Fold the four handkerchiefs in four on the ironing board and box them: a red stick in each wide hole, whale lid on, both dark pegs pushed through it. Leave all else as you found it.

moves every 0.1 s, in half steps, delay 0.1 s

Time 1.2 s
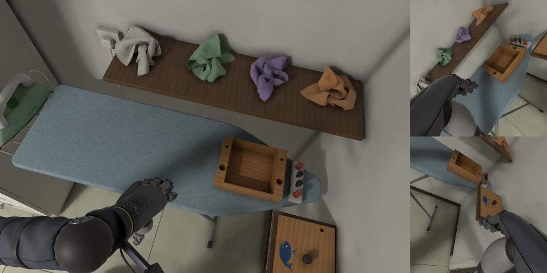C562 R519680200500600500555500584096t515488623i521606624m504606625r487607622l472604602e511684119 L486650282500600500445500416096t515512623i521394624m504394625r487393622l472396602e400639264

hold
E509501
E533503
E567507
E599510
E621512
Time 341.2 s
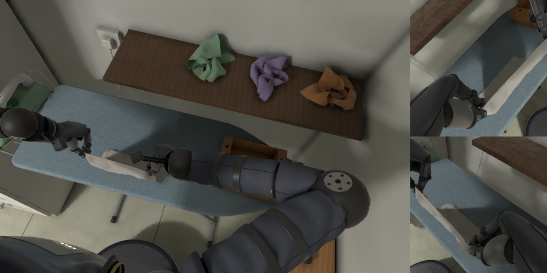C562 R475692321464590475488522597000t517542625i523550626m505546626r490543556l478542551e564610281 L424695334502596472445478420000t516457624i525449626m505454625r490457556l478458551e328635323

R490528463494498500500e503520501 L492530462493502505500
R493530464494498500500 L493532464493502505500
R491532465494496500500 L493532464493502505500
R492532467493496498500e500534500 L494532466493500503500
R492532467491498499500e500542496 L494534466493500503500
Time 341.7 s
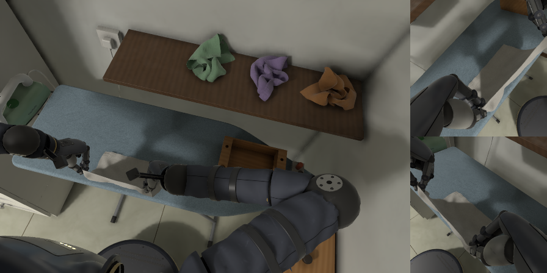C562 R473701311465588468485528595000t517542625i523550626m505546626r490543556l478542551e564617282 L422704324498594466445470422000t516457624i525449626m505454625r490457556l478458551e329639322

R492530467492498501500 L492534467493502505500
R492528467494496500500 L494532466493502505500
R493526469494498500500 L494526468495502504500
R492522473496498500500 L494520472497502503500
R494514479 L494516479496500501500
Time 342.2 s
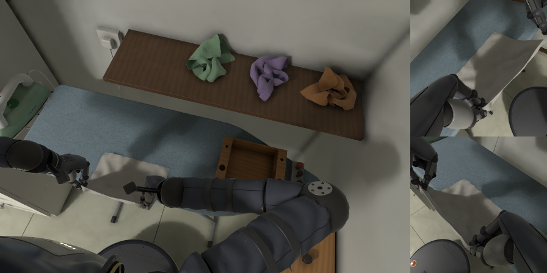C562 R471708302466586462483534593000t517542625i523550626m505546626r490543556l478542551e564625281 L420712315494592461445464425000t516456624i525449626m505454625r490457556l478458551e329644321

R496510484497498499500 L496512484496500501500
L497504493
hold
L500500500
hold
hold
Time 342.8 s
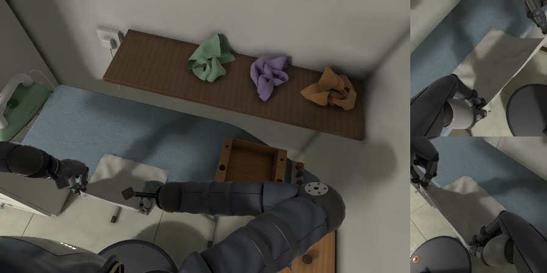C562 R471709300467586461482535592000t517542625i523550626m505546626r490543556l478542551e564626281 L419713313493591460445463425000t516456624i525449626m505454625r490457556l478458551e329645320

hold
R500502494 L499502492
R498506488498500501500 L498504484498500501500
R499506485 L496504478
R499506485 L495502481498500501500
L496502489
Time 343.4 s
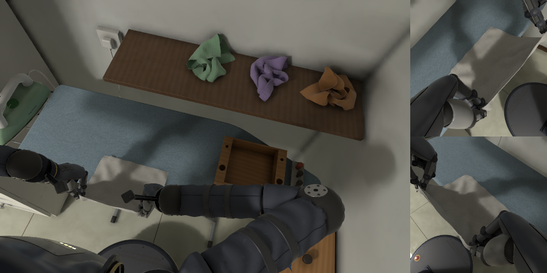C562 R470711297466585460482536592000t517542625i523550626m505546626r490543556l478542551e564628280 L419714309493591459445462426000t516456624i525449626m505454625r490457556l478458551e329646319

hold
hold
hold
R502494512497498497500 L504494511497502499500
R505488526495498493500 L507488525495502498500
